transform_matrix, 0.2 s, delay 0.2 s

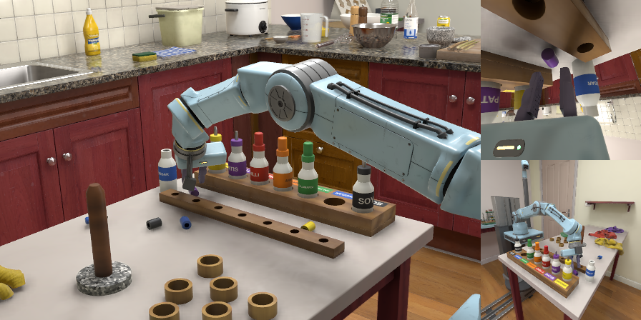R 838 -158 45, 40 -26 -88, 54 84 -1, 25. Camera -103 737 506, 63 -72 -31, -76 -65 -3
matrix: -0.743 0.540 0.396 0.838 0.473 0.842 -0.260 -0.158 -0.474 -0.006 -0.881 0.045; gripper: 0.025

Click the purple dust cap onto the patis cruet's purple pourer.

matrix: -0.747 0.532 0.398 0.838 0.466 0.847 -0.257 -0.162 -0.474 -0.006 -0.881 0.023
